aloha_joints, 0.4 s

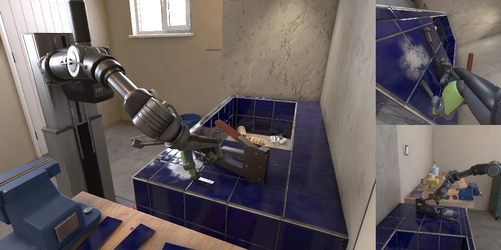R joints 105 14 -13 39 -120 61 48, 662 -219 36, 42 -5 -91, 18 98 3, 24, tips 18 23 97, 20 77 97, 6 50 71, -12 46 64, -26 44 58. Torso joints 723. Camera 845 -695 364, -41 84 -36, 90 43 -3
[1.838, 0.238, -0.227, 0.687, -2.093, 1.059, 0.833, 0.29, 0.018, 0.023, 0.097, 0.020, 0.077, 0.097, 0.006, 0.050, 0.071, -0.012, 0.046, 0.064, -0.026, 0.044, 0.058, 0.723]

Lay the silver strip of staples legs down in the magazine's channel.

[1.763, 0.248, -0.209, 0.667, -2.063, 1.033, 0.778, 0.19, 0.018, 0.028, 0.097, 0.020, 0.070, 0.097, 0.006, 0.050, 0.071, -0.012, 0.047, 0.064, -0.026, 0.044, 0.059, 0.723]
